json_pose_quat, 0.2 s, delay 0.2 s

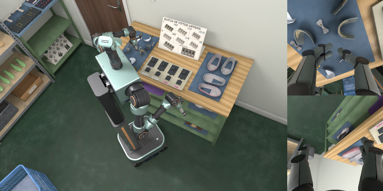R 362 -253 166, 37 0 -93, 26 96 10, 126, tips 0 -75 146, 12 74 147, -12 74 147. L 363 539 83, 1 1 -100, -6 -100 -1, 12, tips 0 15 145, 12 -14 147, -12 -14 147. Base. Camera -83 -886 1726, 14 49 -86, 87 -48 -14
{"right": {"position": [0.362, -0.253, 0.166], "rotation": [0.185, 0.137, 0.973, 0.025], "gripper": 0.126, "thumb": [0.000, -0.075, 0.146], "index": [0.012, 0.074, 0.147], "middle": [-0.012, 0.074, 0.147]}, "left": {"position": [0.363, 0.539, 0.083], "rotation": [0.004, -1.000, 0.029, -0.003], "gripper": 0.012, "thumb": [0.000, 0.015, 0.145], "index": [0.012, -0.014, 0.147], "middle": [-0.012, -0.014, 0.147]}, "base": [0.000, 0.000, 0.000]}

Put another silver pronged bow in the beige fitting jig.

{"left": {"position": [0.353, 0.644, 0.082], "rotation": [0.000, -0.979, -0.203, -0.001], "gripper": 0.013}}
